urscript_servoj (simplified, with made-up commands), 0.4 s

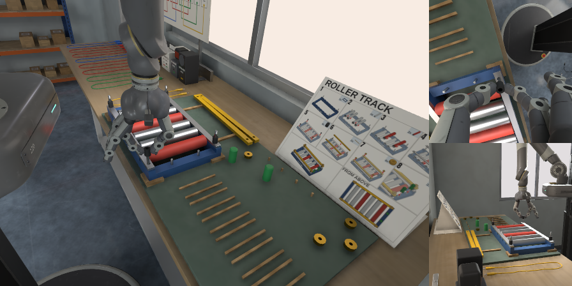R joints 13 37 49 141 -68 34 -102, 327 178 941, -6 0 -100, -100 1 6, 11, tips 0 -19 175, 30 95 177, 0 15 178, -30 95 177. Torso joints 871. Base. Camera 341 -391 1363, 24 78 -58, 97 -24 8
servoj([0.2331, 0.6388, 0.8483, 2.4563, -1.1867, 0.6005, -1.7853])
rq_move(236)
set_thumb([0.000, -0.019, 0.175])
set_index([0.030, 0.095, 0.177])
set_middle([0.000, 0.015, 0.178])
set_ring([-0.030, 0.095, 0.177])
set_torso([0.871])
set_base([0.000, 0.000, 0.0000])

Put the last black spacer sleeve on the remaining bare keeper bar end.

servoj([0.2008, 0.6575, 0.8089, 2.4546, -1.2250, 0.5776, -1.7415])
rq_move(255)
set_thumb([0.000, -0.009, 0.171])
set_middle([0.000, -0.002, 0.171])
set_base([0.000, 0.000, 0.0004])
